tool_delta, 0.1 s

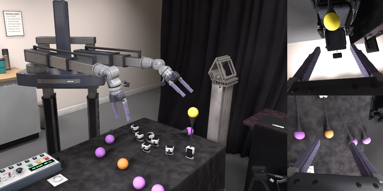R -100 492 1229, 22 98 2, 69 -14 -71, 80. L 250 398 1380, 67 58 -47, 61 -6 79, 80. Camera 793, 0 29 96, 100 -1 0

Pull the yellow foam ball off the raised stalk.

R495496527500500500500 L521499515500498500500
